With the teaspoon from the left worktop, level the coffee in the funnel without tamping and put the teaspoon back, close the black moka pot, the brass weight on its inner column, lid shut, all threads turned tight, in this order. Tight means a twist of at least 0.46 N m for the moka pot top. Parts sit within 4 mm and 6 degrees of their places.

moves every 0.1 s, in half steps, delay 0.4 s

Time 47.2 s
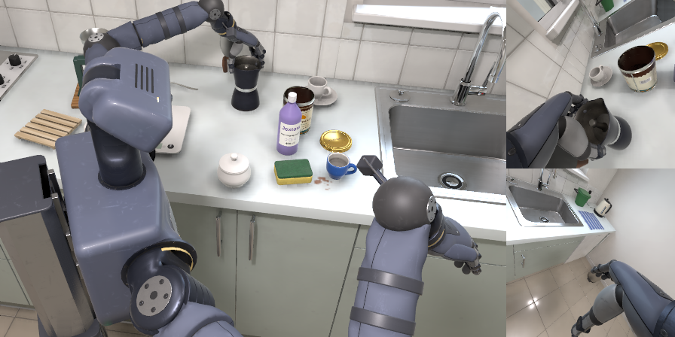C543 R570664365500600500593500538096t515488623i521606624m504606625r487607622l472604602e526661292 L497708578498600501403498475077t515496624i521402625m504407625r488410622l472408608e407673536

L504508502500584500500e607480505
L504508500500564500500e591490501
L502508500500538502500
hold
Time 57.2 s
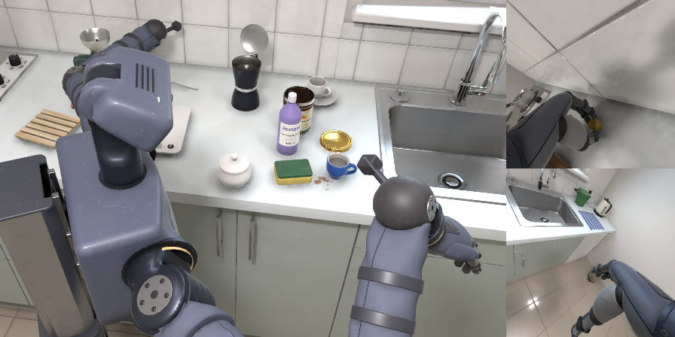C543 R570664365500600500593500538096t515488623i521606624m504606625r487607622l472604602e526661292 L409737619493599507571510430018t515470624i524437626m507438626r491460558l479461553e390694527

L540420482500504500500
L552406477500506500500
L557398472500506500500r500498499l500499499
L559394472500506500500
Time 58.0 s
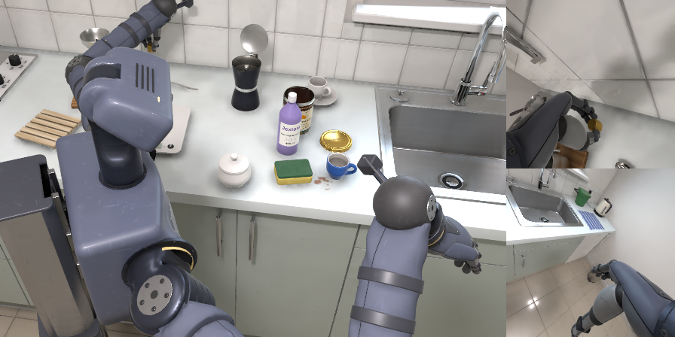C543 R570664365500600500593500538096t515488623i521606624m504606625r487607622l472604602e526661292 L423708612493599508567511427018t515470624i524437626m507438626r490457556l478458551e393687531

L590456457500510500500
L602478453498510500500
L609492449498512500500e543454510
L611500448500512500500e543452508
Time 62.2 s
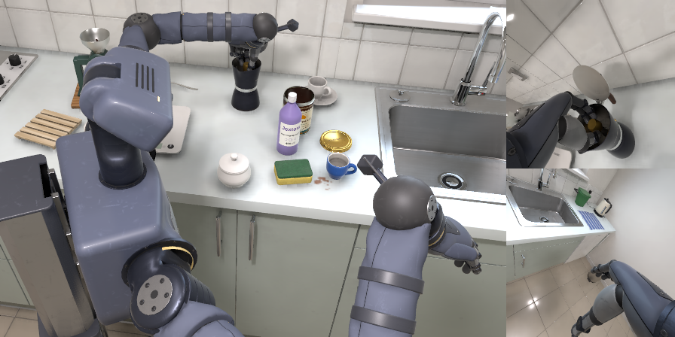C543 R570664365500600500593500538096t515488623i521606624m504606625r487607622l472604602e526661292 L498706577496599509544510411020t515472625i524436626m507437625r490457556l478458551e432661538

Lr500501503l501503504
Lr500501506l501501505
hold
Ll500500503
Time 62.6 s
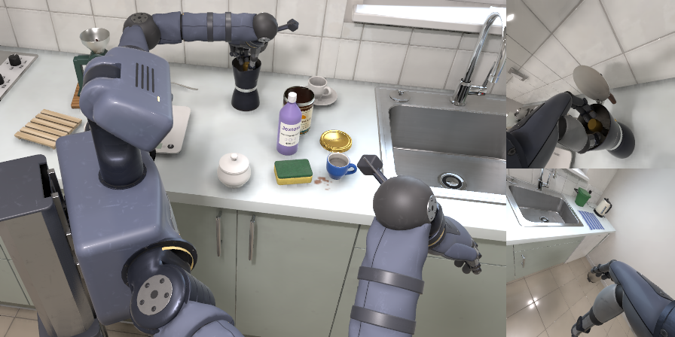C543 R570664365500600500593500538096t515488623i521606624m504606625r487607622l472604602e526661292 L498705577496599509544510411027t515474624i524432626m507433625r490458557l478459551e432661538

Lr500500502
L500498500r500500502l500500502
L500492500
L500480500r500500501
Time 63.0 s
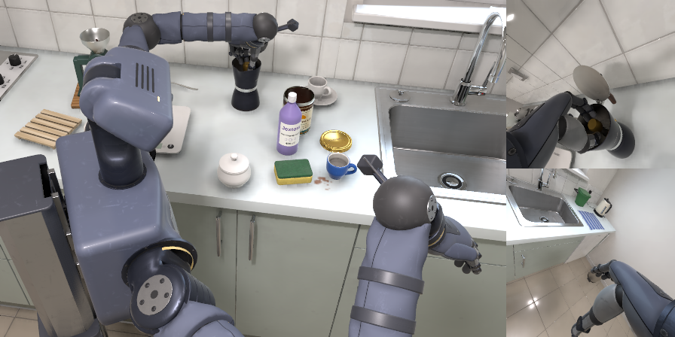C543 R570664365500600500593500538096t515488623i521606624m504606625r487607622l472604602e526661292 L498705577496599509544510411027t515474624i524432625m507432625r490459563l478460557e432661538

L500454502r500500501
L501426506t500495500i500505500m500504500e507472493
L504402516m500505500e515458488
L507392527t500495500i500506500m500505500
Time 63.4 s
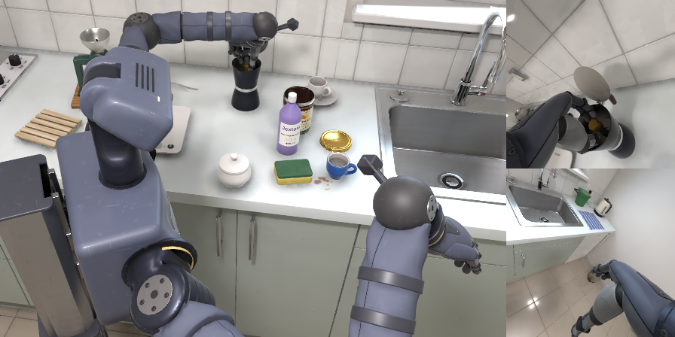C543 R570664365500600500593500538096t515488623i521606624m504606625r487607622l472604602e526661292 L498704577496599509545510411027t515474624i524432625m507432625r490459565l478460559e432661538

L513408551t500497499i499502499m500502499
L520436574t501487496i499507498m499506498r500500498l501500499
L526472594t500497499i500502499m500502499r499500500l501501500
L528502596t501491497i499505499m500505498r500500498l500500499
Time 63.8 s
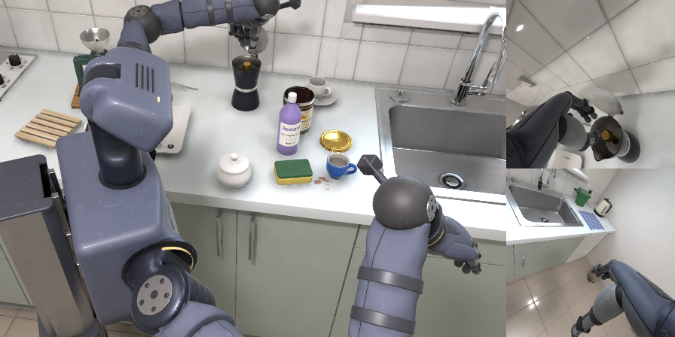C543 R570664365500600500593500538096t515488623i521606624m504606625r487607622l472604602e526661292 L499684580496599509545510411017t515469625i524437626m507437625r490459566l478460559e435653536

L521530570t501486495i499508498m500507497r500500497l500500497
L512546535t502484494i499508497m499508497
L498540498t499508503i501496501m500497502r500500502l500500502
L489524473t499513505i501494502m500493504r500500502l500500502e463502512
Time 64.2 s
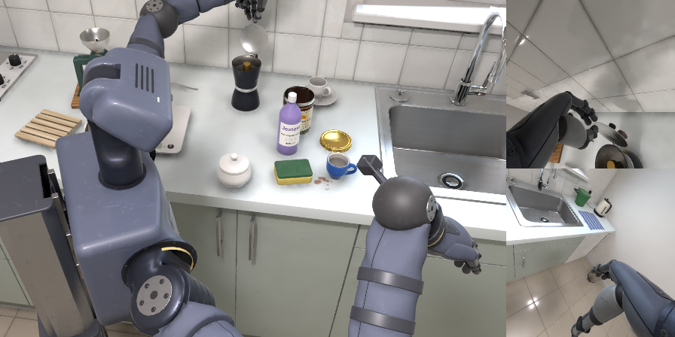C543 R570664365500600500593500538096t515488623i521606624m504606625r487607622l472604602e526661292 L504676598495600508545509411005t516462622i523442624m506441624r490460565l479461559e449649532

L486508459t499512504r500500502
L485502453r500500501l501500501
L487500451
L487500455r500500501
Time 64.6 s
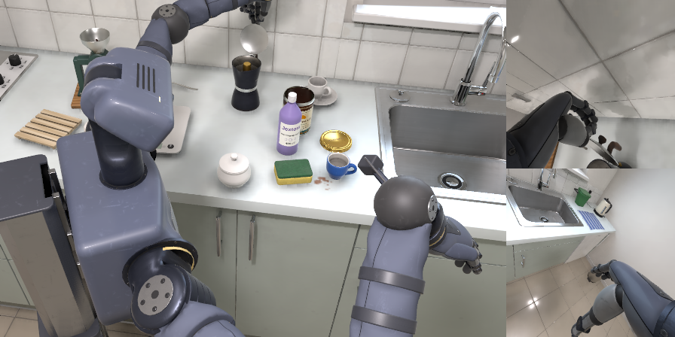C543 R570664365500600500593500538096t515488623i521606624m504606625r487607622l472604602e526661292 L505684599495599509544510411004t516461623i524442624m506442624r490460565l478461558e448652534

L491500467
L492500477
hold
L500500496
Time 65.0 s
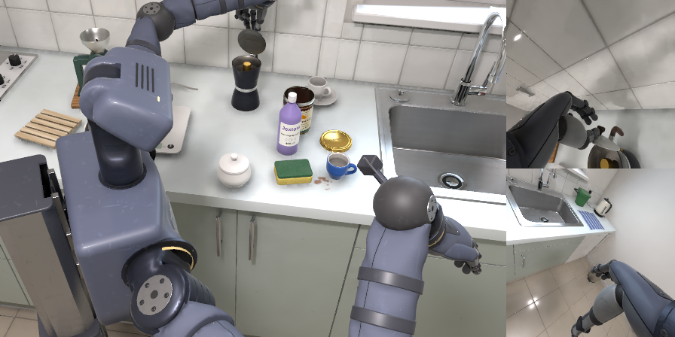C543 R570664365500600500593500538096t515488623i521606624m504606625r487607622l472604602e526661292 L502684589496599510544511411012t515467624i524440625m506439626r490460566l479461559e440653535

hold
hold
hold
Lt499505501i500493502m500498500r500500501
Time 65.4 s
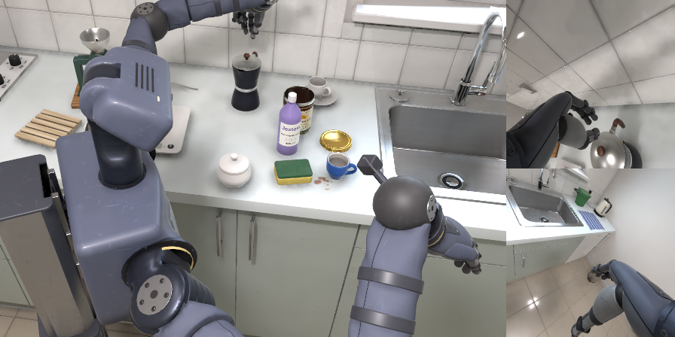C543 R570664365500600500593500538096t515488623i521606624m504606625r487607622l472604602e526661292 L501684586496599510545511411012t515467624i524440625m506439626r490460566l479461559e438653536

Lt499518502i500479503m500486502r500503512l501502505
Lt500533501i499468501m499471502r498488540l500500525
Lt501535499i498468498m498468501r495456553l497478545
Lt501528497i497475496m498471498r497433538l492442538
Lt500515497m499481497r500453515l491441517
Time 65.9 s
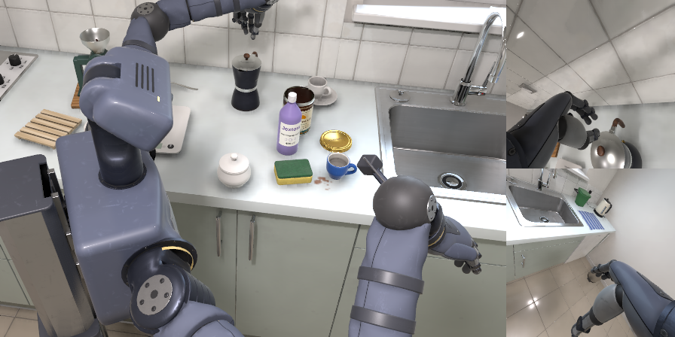C543 R570664365500600500593500538096t515488623i521606624m504606625r487607622l472604602e526661292 L501684586496599509544510411035t514478626i524425628m506430627r490462575l480462563e438653536

Lr502478500l497463499
Lr501491498l500486495
L500502498500498500500l501493496
L497512492498490498500
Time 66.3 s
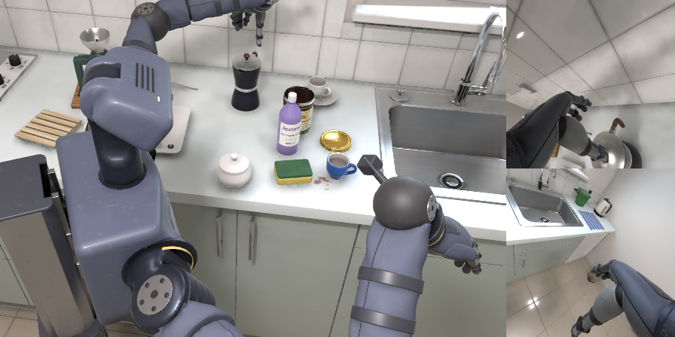C543 R570664365500600500593500538096t515488623i521606624m504606625r487607622l472604602e526661292 L501684586496599509544510411096t515510624i521395625m504397626r487403623l472412609e438653536

L494524483496478498500
L489540471491464495500
L488550463491456493500
L488548463491458493500e508508501
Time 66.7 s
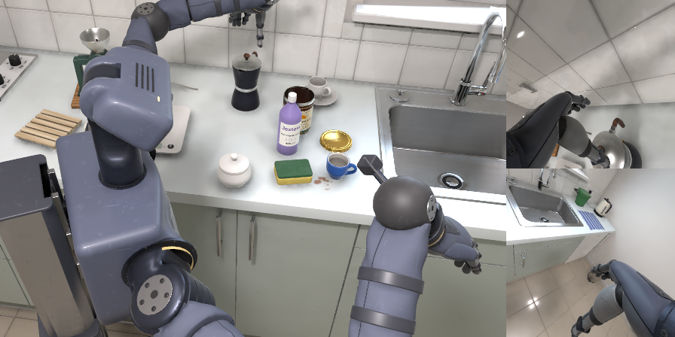C543 R570664365500600500593500538096t515488623i521606624m504606625r487607622l472604602e526661292 L501685586496600509547510412096t515512623i521394624m504394625r488394621l473399604e438653536

L489538471493466495500e506500499
L492522483496478496500e502494498
L497508492e500494498
Le502498500
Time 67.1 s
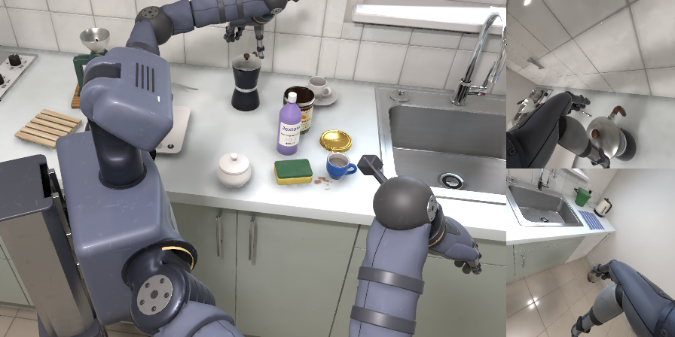C543 R570664365500600500593500538096t515488623i521606624m504606625r487607622l472604602e526661292 L498696578499600502573502431096t515512623i521394624m504394625r488394621l473399604e440656536

hold
hold
L500508500
L500516500
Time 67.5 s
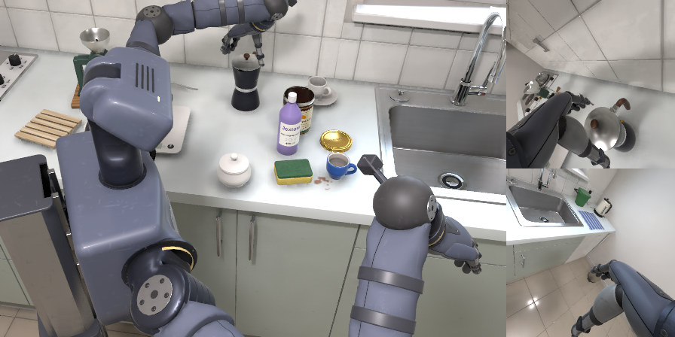C543 R570664365500600500593500538096t515488623i521606624m504606625r487607622l472604602e526661292 L498698576500600501577500436096t515512623i521394624m504394625r488394621l473399604e440655536

L500526502
L500532502
L500536500
L500534500
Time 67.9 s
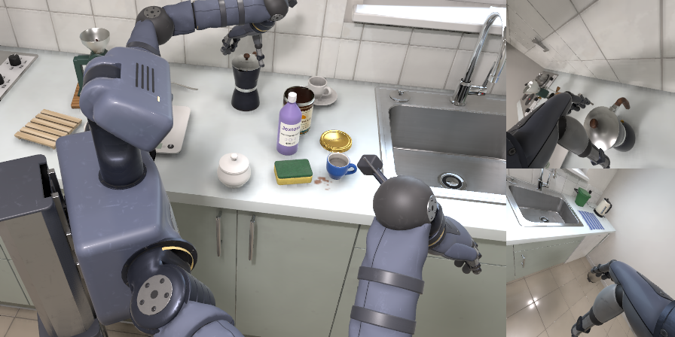C543 R570664365500600500593500538096t515488623i521606624m504606625r487607622l472604602e526661292 L498699576500600500577500436096t515512623i521394624m504394625r488394621l473399604e440656536

L500526500
L500516500
hold
L500502500
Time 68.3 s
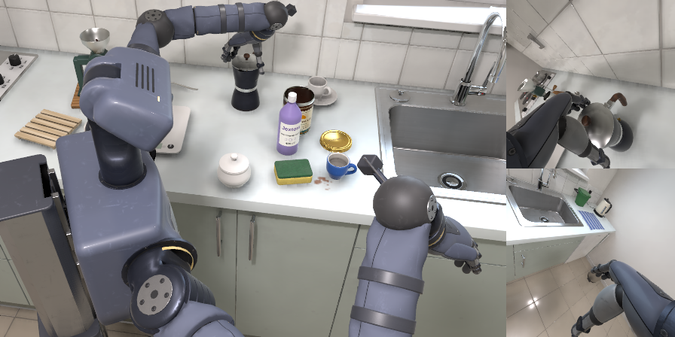C543 R570664365500600500593500538096t515488623i521606624m504606625r487607622l472604602e526661292 L498707576500600500577500436096t515512623i521394624m504394625r488394621l473399604e440659537

Li500505501m500505500r500505500l499504502
Lr500506500l499505503
Li500503501m500506500r500506500l500505503
Lm500506500r500506500l500505502
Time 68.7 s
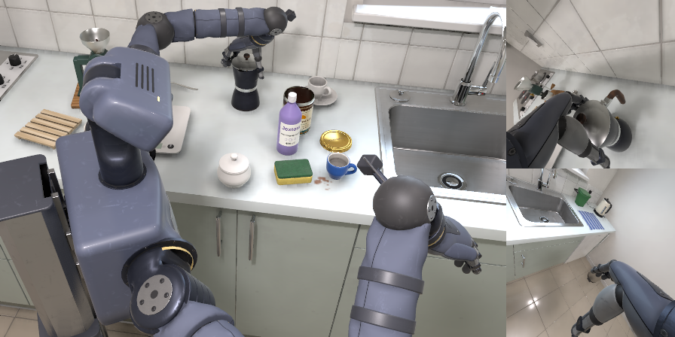C543 R570664365500600500593500538096t515488623i521606624m504606625r487607622l472604602e526661292 L498709576500600500577500436096t515512623i521393624m504394625r488394621l473399604e440660537

Lm500506500r500506500
Lm500506500r500506500l500505501
Lm500506500r500506500l500505501
Lm500505500r500506500l500503500
